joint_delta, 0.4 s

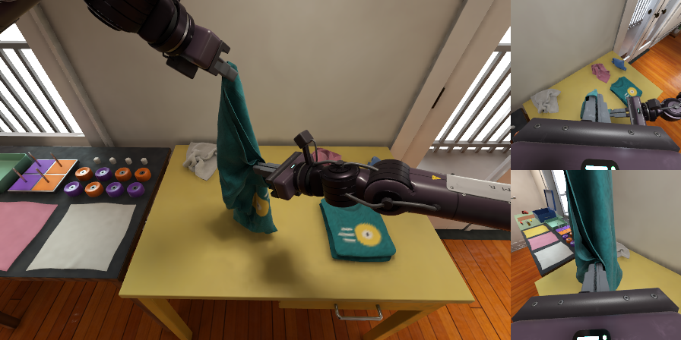R joints 86 55 -104 118 -8 -15 84, 553 -12 1117, 60 70 -40, 77 -64 2, 2. L joints 107 40 -72 96 -72 4 108, 590 50 1334, 52 -50 -69, -70 -71 -1, 2. Torso joints 818. Base. Head 0 45. Camera 138 0 1532, 70 0 -71, 0 -100 0

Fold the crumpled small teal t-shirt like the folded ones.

R604542517487353652544501 L522528463466509610391498 T501 B500500500
